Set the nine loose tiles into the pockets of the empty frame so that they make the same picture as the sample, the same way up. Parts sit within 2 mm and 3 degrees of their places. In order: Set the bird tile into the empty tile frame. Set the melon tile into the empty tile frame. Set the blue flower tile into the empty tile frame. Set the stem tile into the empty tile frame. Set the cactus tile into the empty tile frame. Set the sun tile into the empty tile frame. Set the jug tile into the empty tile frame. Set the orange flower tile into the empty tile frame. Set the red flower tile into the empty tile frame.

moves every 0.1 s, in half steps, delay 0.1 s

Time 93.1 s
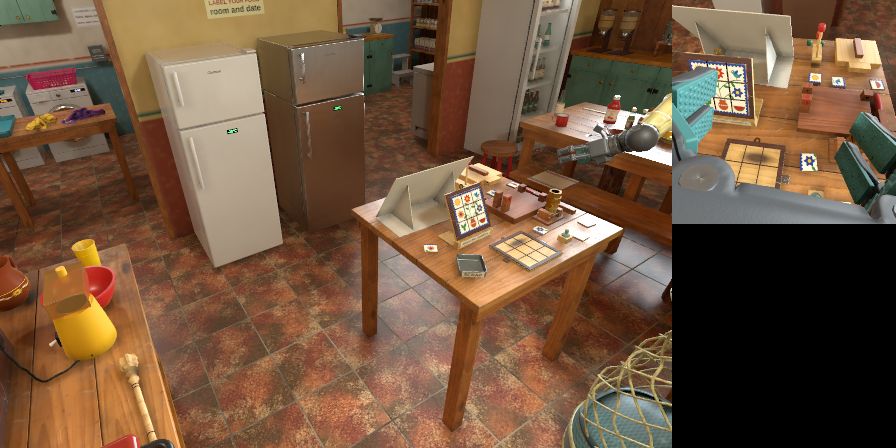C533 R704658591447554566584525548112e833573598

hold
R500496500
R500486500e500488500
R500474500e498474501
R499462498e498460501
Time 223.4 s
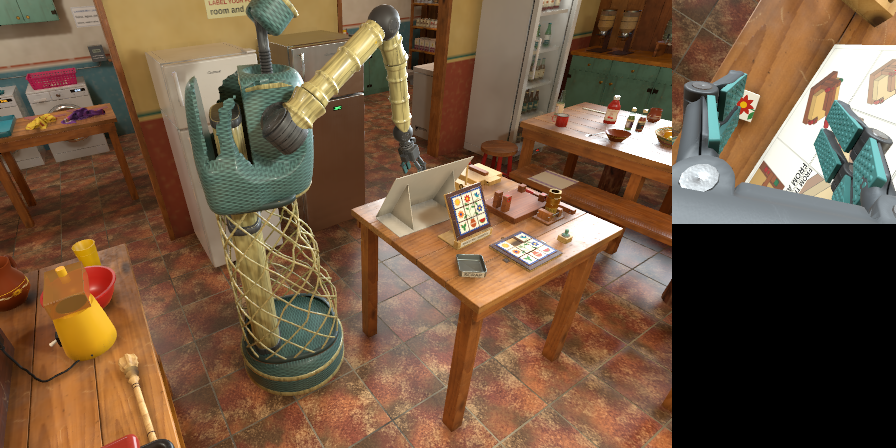C533 R582719698532591525569496428075e545552649

R476576532508510502500e557580491
R490554515505504502500e544560485
R497528504e525534488
Re510512494
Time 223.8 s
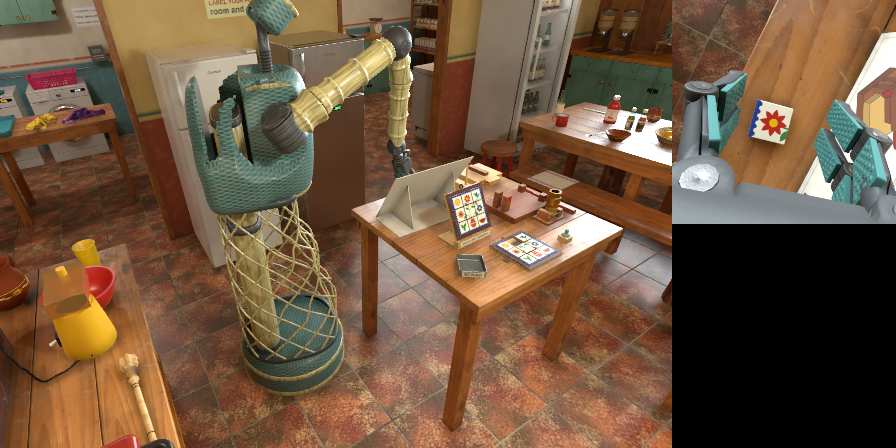C533 R579731703531591527566500425075e554565648

hold
hold
R498488501
R497480502
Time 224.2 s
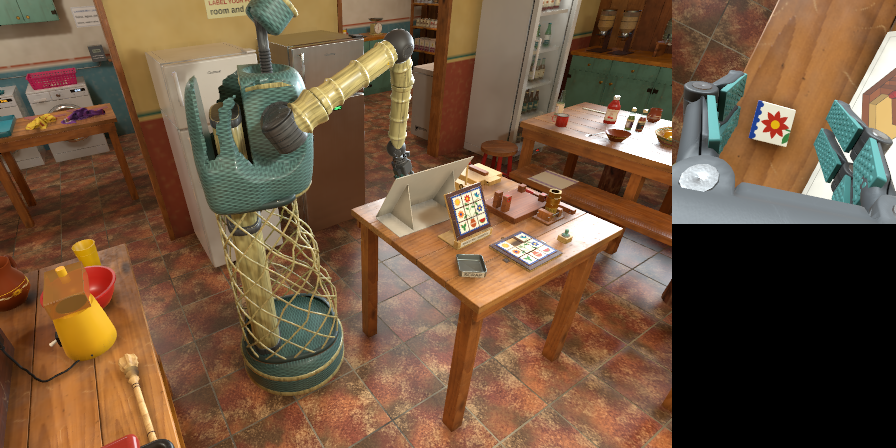C533 R579731703531591527566500425075e554564648

R497496504
R497522504
R501524502
hold
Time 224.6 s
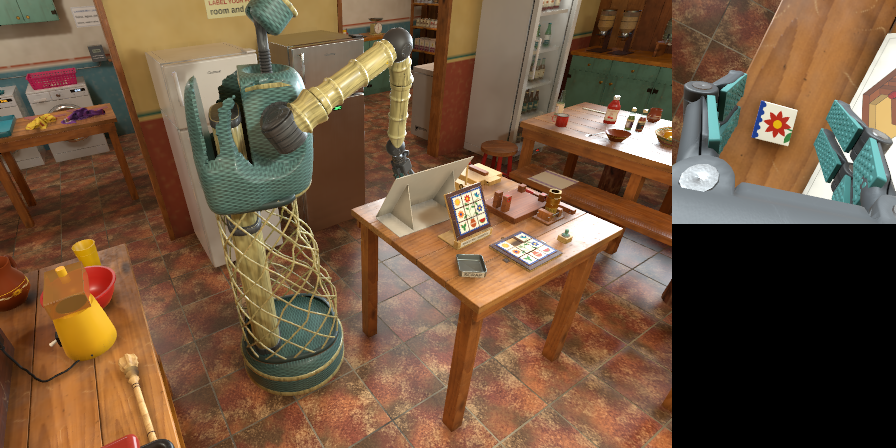C533 R578732703531591527566500425075e554566648

hold
R495498498
R497502499500500500494
R500516500
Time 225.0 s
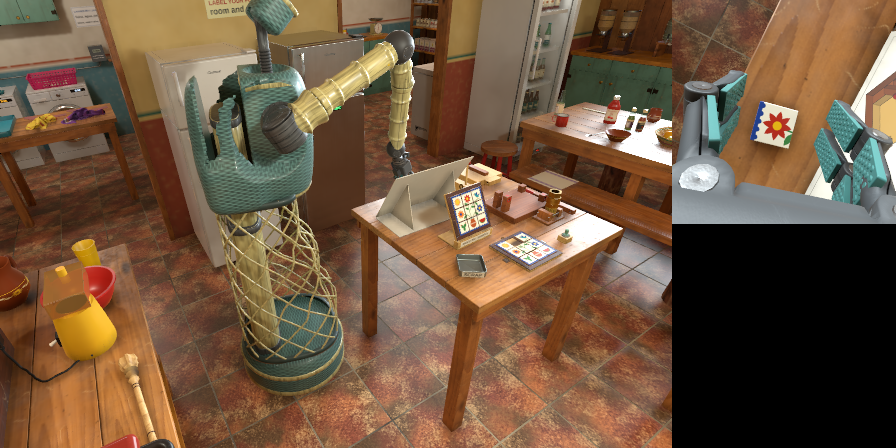C533 R578732703531591528566500425072e555566648

R502532499500500500491
R499542498
R500544500
R500540500
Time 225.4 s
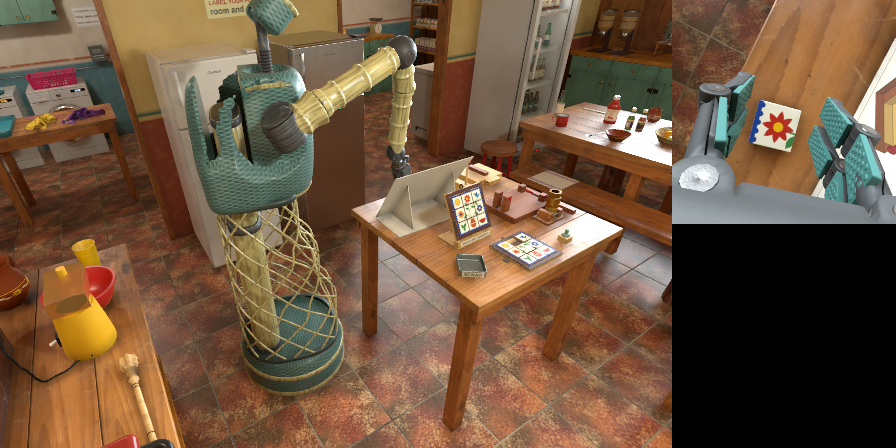C533 R578740703531591527566500425063e558574648

R500532500
R500516500
hold
hold
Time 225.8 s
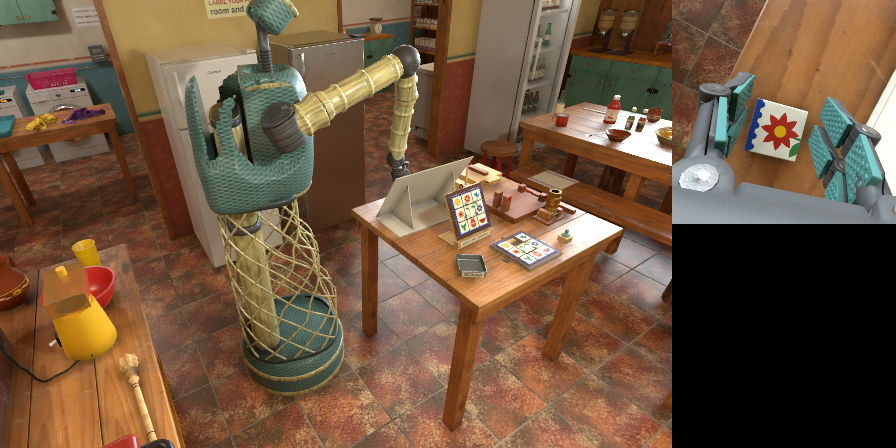C533 R578745703531591528566500425064e560578648

R498498501499500498460
R500500500499500498460
R500500500500500500460
R500500500500500500490
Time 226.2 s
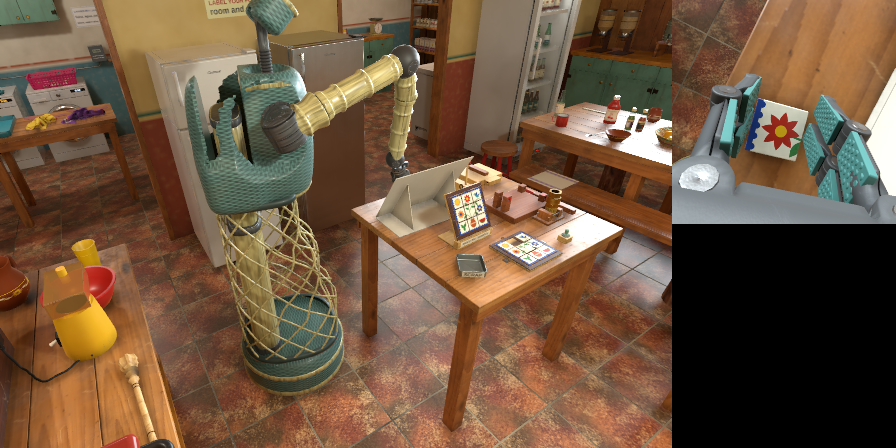C533 R578745703532591527566500425050e560578648

R500500500500500500490
R500500500500500500490
hold
hold
hold
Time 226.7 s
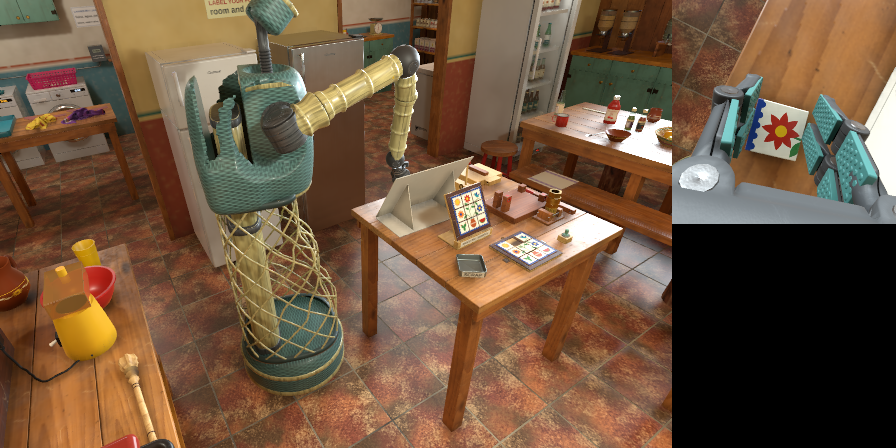C533 R578745703531591527566500425050e560578648

hold
R500480500
R503456496
R512424484498502501500e468424495
R521404472497502499500e457404489
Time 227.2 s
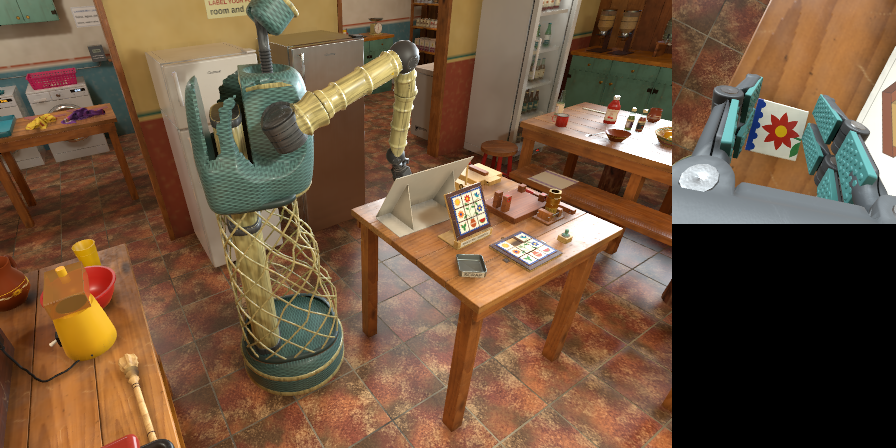C533 R579736701532591527566500425050e557569647

R531392465497504499500e451396482
R537392459e447398479
R540392457497504499500e441400480
R540390457496504497500e437406482
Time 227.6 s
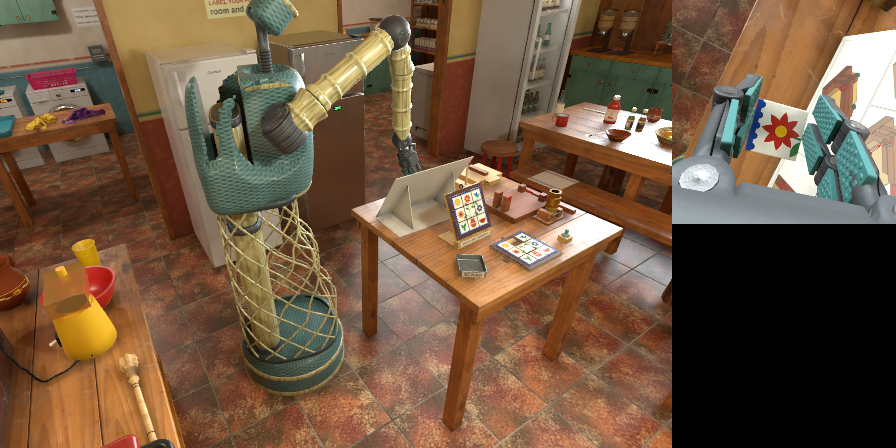C533 R588710692533591525563498423050e546548641

R538390458e430410486
R540390457497504499500e426416491
R539392455496504497500
R539392455496504497500
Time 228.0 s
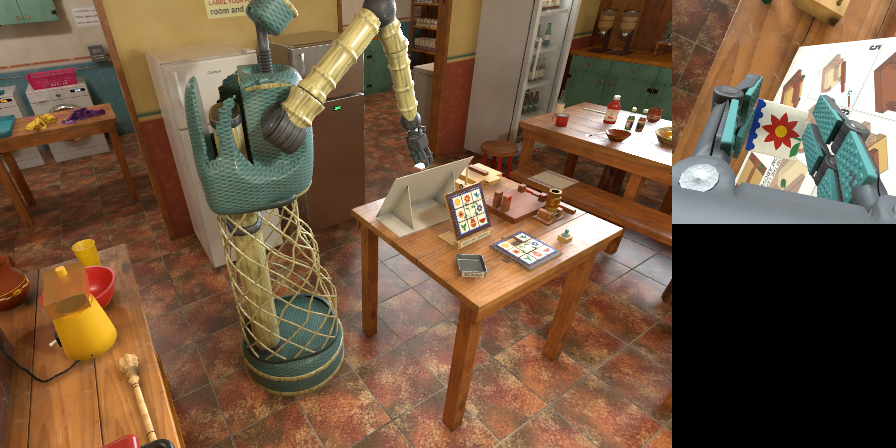C533 R595690684535591523562496421050e532529638

R540392457
R540392457497504499500
R546398451496504497500
R553408443496504497500e450466496
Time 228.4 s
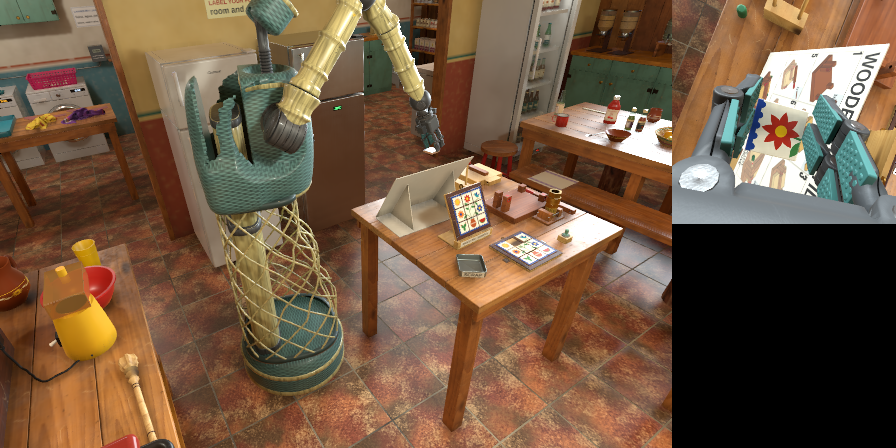C533 R605664672537591520559493420050e516517637

R566434429494504497500e480482484
R577460416494506497500e509498479
R583484410495506496500
R584494409495506496500
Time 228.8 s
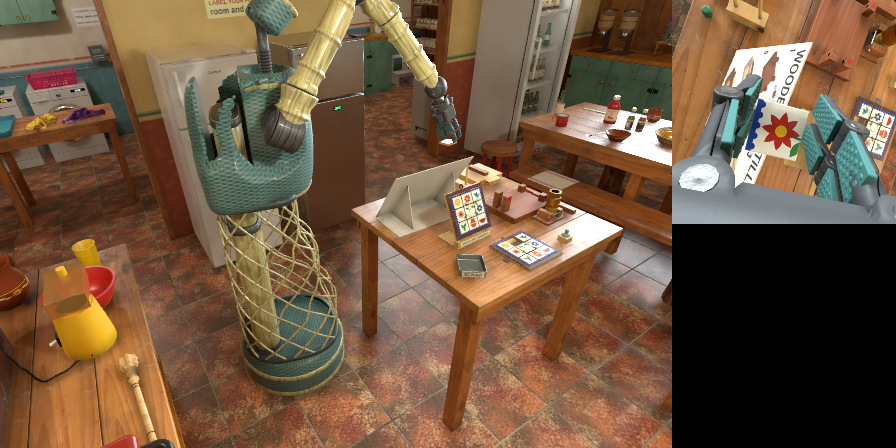C533 R621657654539591515556489418050e517515632

R583500410494506497500
R583500410494506497500
R581508411494504497500
R580520409495504496500
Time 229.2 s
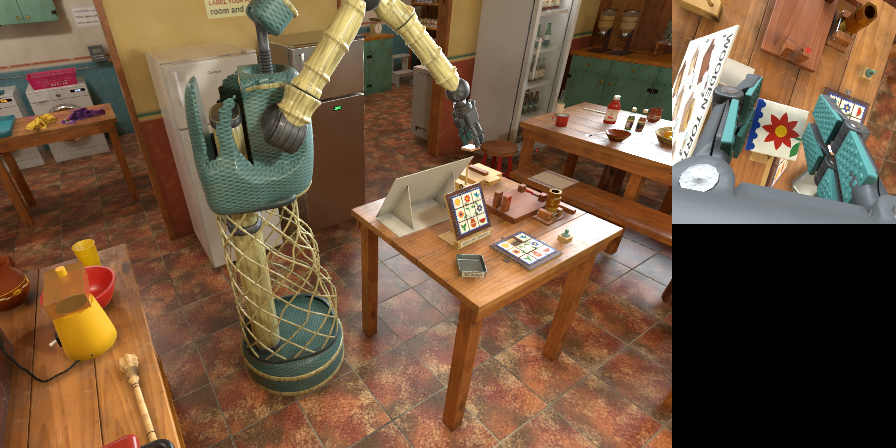C533 R637657637541591510553486417050e527521625

R575544417496504497500
R565568427
R553588443500502500500
R546600451501502502500e580568442
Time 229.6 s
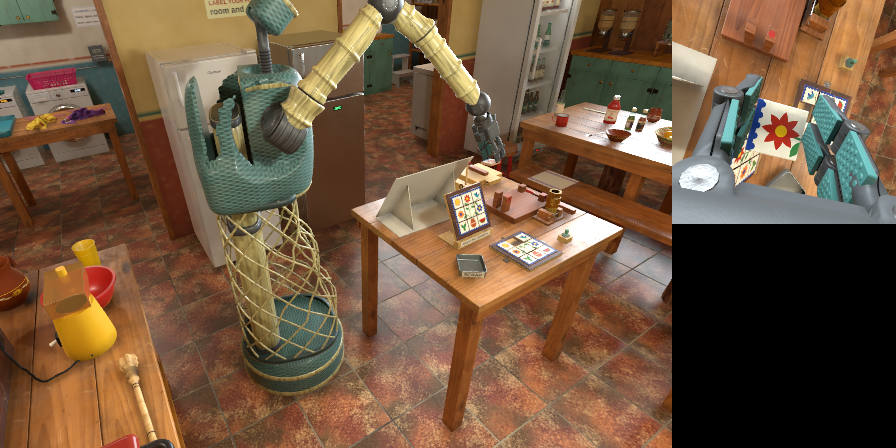C533 R652673620541591509552485416050e543532616

R541606454502502503500e579576440
R539608455e573580443
R539608455504500503500e568586446
R540606457504500503500
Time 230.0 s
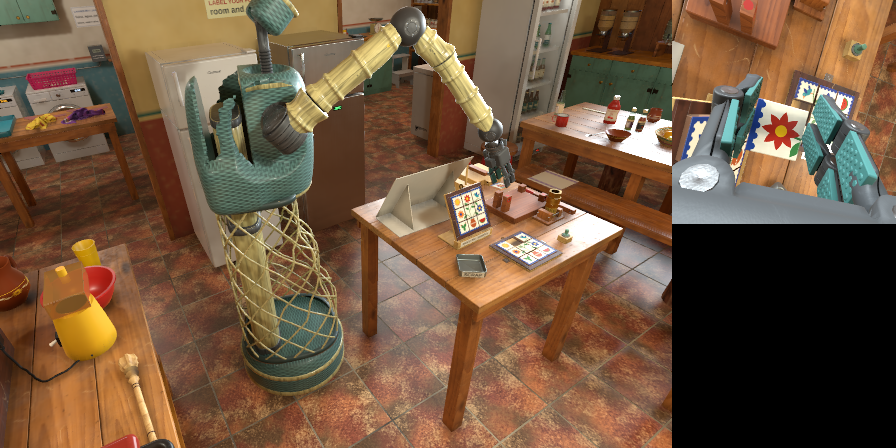C533 R660693611538592510552487415050e559549604

R540606457504502503500
R540606457
R539608455503500501500
R538606458504500503500
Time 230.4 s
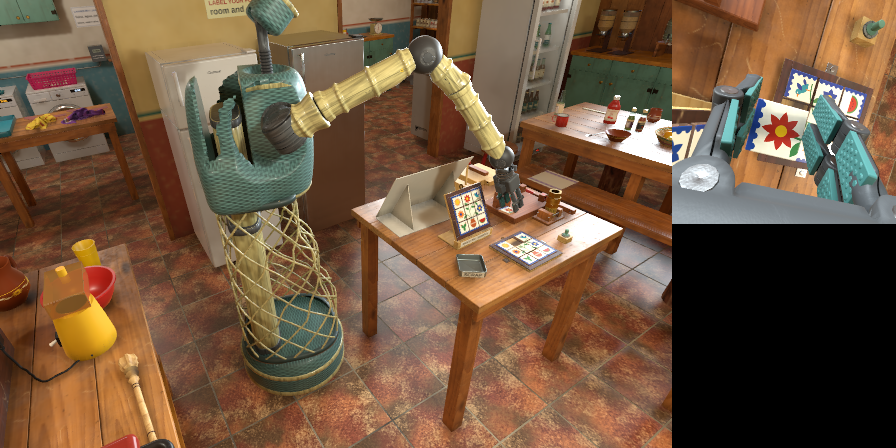C533 R669716601536593511552490415050e570570595

R532598464
R524586473
R513566486502500499500
R504546495
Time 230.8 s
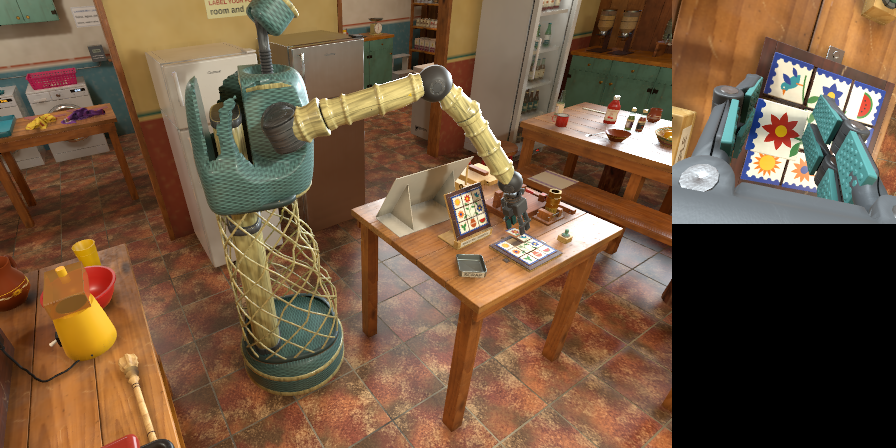C533 R674735594535593513552492415050e577589589

R500524500500502500500
R497508504
R500498504500500500500
hold
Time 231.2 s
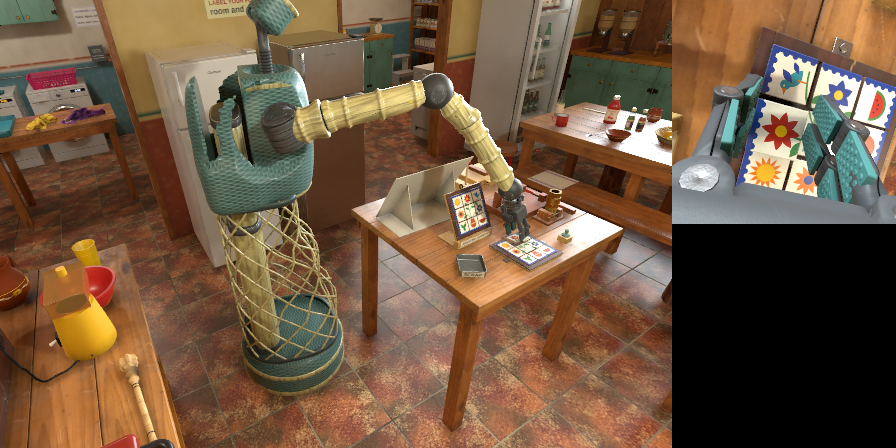C533 R674738594535593512551492414050e577592589

hold
R498506501499500498500
R499512498497500499500
R499514498
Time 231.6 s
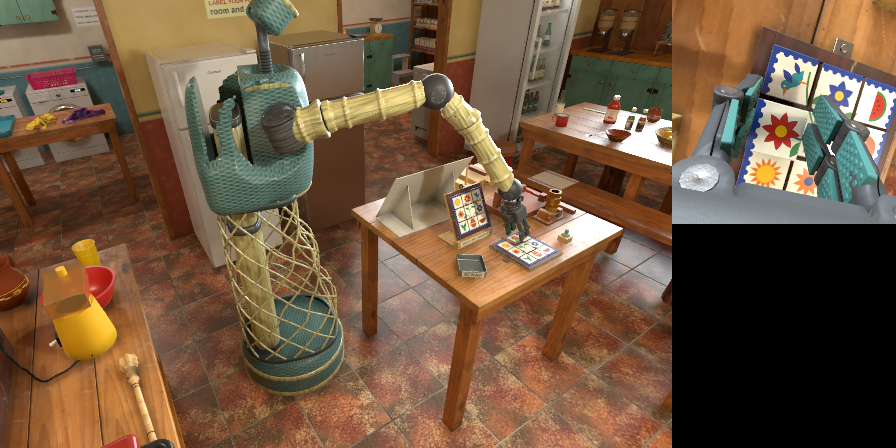C533 R674740594535593512551491415050e578593590

R500512500
R498510501
hold
R499500503
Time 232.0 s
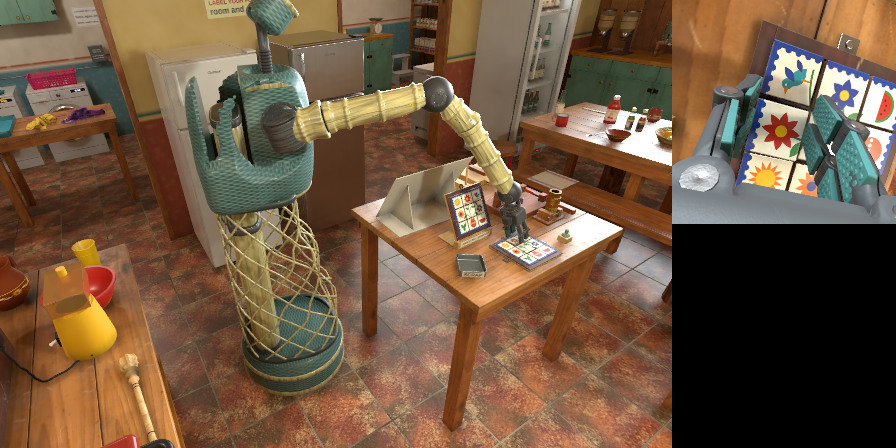C533 R674742594535593511551491415050e578595590

hold
R500500504499500498500
R500500504
R497500504503500496500
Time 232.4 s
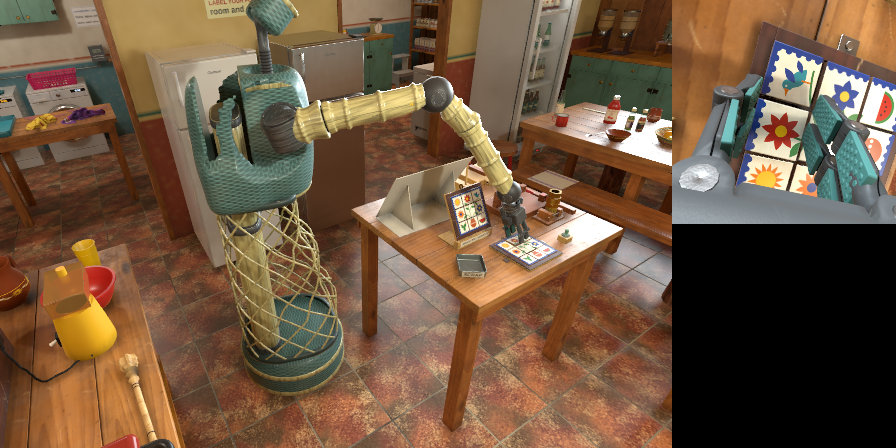C533 R674742594536593511551490415050e578595590

R497500502506498494500
R496500500506498494500
R496500500504500495500
hold
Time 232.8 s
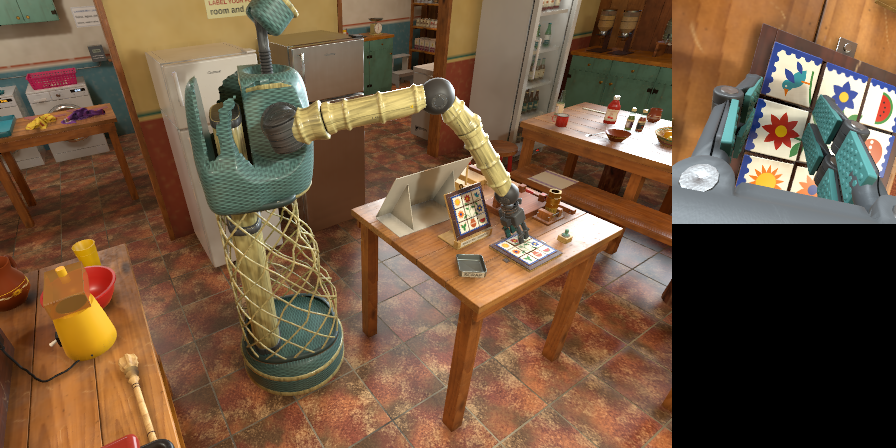C533 R674742594540591514551491414050e578594583

hold
R499500503500500500515
R499500503500500500509
hold
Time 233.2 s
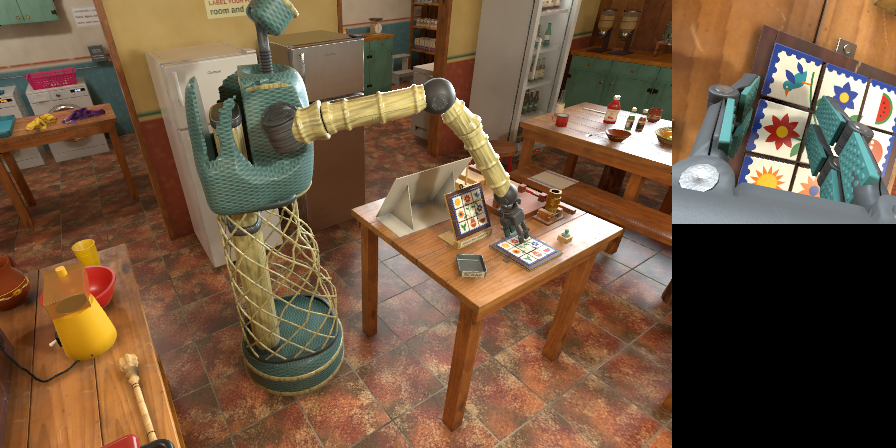C533 R674742595540591514551491414066e578594583

hold
R499496498
R497484499
R499466498
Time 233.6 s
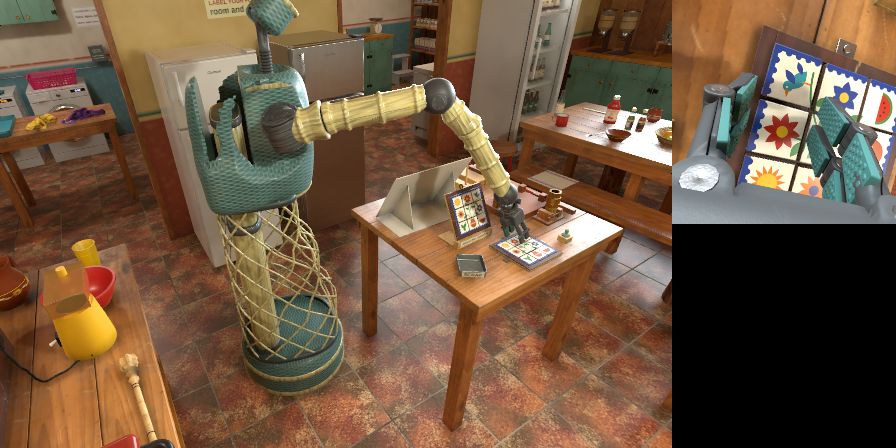C533 R674741594540591514551491414059e577593583

R503440496
R505418493501500502500e485440497
R507406487501502502500
R512408477503502501540
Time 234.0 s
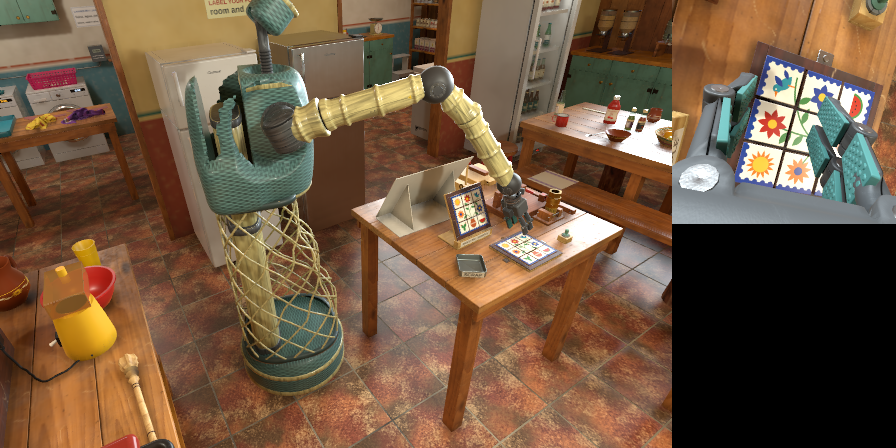C533 R675723592540590514550491414059e574581582

R522438462506500503540
R532476447510498506540
R530506451510498506532
R520518466507498505500
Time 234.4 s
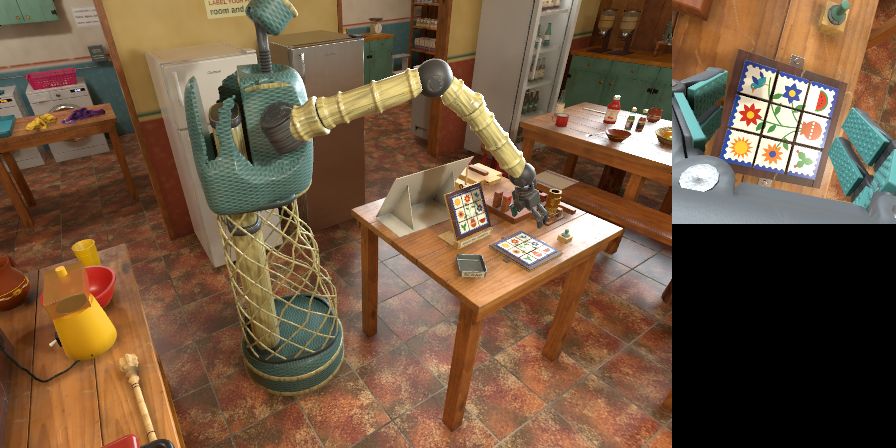C533 R681718583537591520551498414111e573581575

R507512487
R502500499502500499500
hold
hold
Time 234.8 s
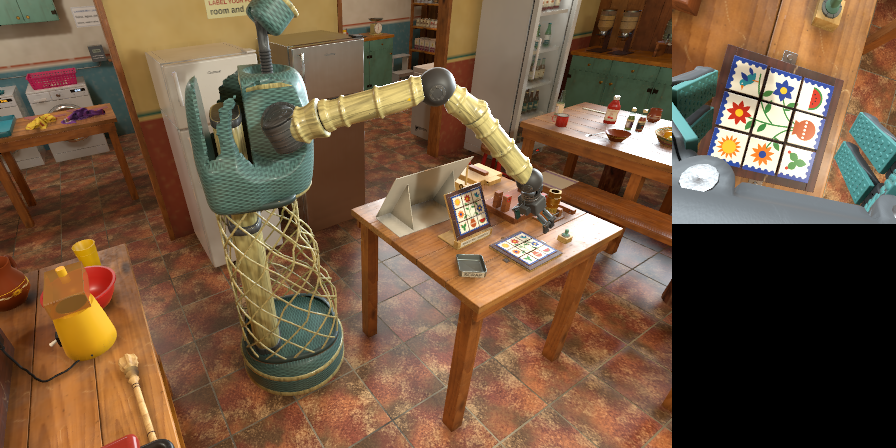C533 R682719581536591522551500414112e574584572

hold
hold
hold
R497498504
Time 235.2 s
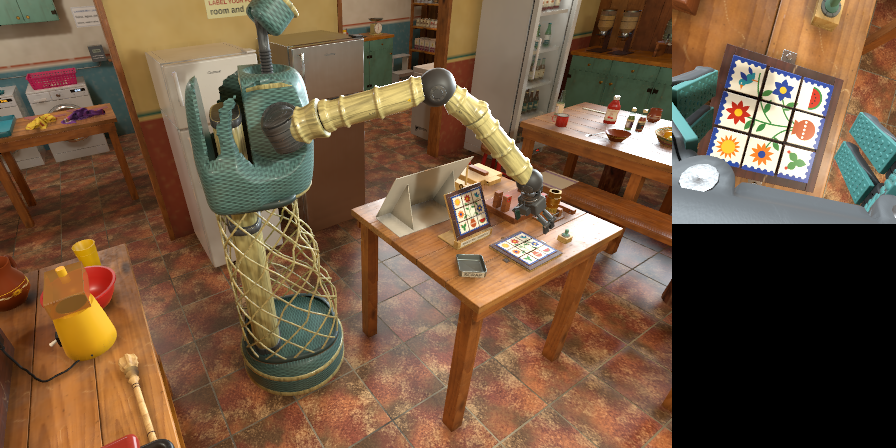C533 R682720581536591522551500414112e574584572

hold
hold
hold
hold
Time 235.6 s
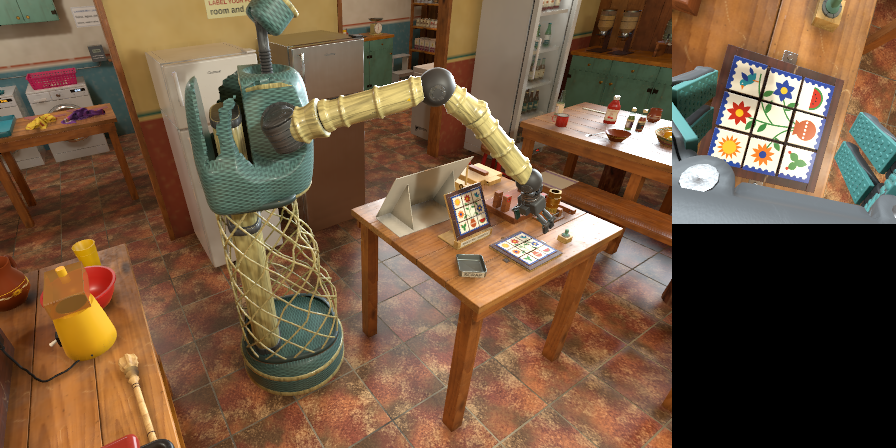C533 R682720581536591522551500414112e574584572

hold
hold
hold
hold
hold
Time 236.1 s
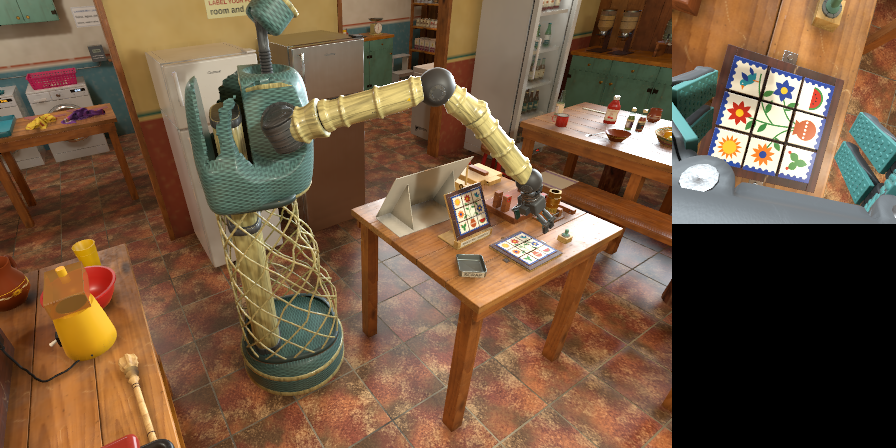C533 R682720581536591522551500414112e574584572

hold
hold
hold
hold
